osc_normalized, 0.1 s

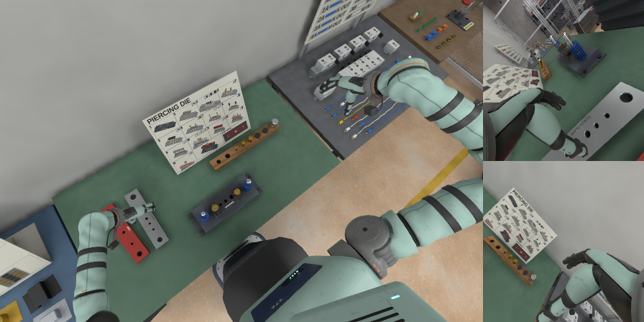R 377 -440 1304, 0 0 -100, 100 0 0, 81, tips 13 -10 103, 20 89 104, 5 90 105. L 519 241 924, -1 -1 -100, -3 100 -1, 72, tips 13 3 105, 20 -81 105, 6 -82 105. Base. Camera 244 64 1844, 24 -27 -93, -60 -80 8

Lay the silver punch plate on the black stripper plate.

[0.001, -0.002, -0.001, 0.000, 0.000, 0.000, -1.00, 0.000, 0.000, 0.000, 0.000, 0.000, 0.000, 0.000, 0.000, 0.000, 0.003, 0.003, -0.047, 0.000, 0.000, 0.000, -0.78, 0.000, 0.000, 0.000, 0.000, 0.000, 0.000, 0.000, 0.000, 0.000, 0.000, 0.000, 0.000]
